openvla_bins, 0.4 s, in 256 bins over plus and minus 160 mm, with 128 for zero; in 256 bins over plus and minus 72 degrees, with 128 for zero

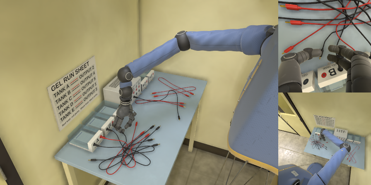R -95 228 1409, -8 90 44, -69 27 -67, 17, tips 0 -20 159, 15 19 160, -15 19 160. Base. Camera 1016, -2 -83 -55

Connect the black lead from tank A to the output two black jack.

125 133 134 128 151 145 28 128 128 128 128 128 128 128 128 128 128 128 128
